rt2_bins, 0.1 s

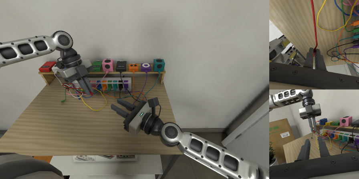R 351 216 167, 16 99 1, 99 -16 0, 24. L 372 372 159, -8 -35 -93, 98 -19 -1, 7. Base. Head 25 42. Camera 116 35 505, 67 31 -67, 42 -91 0

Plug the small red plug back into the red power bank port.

0 129 143 125 128 128 127 200 128 128 128 128 128 128 255 128 128 128 128 128
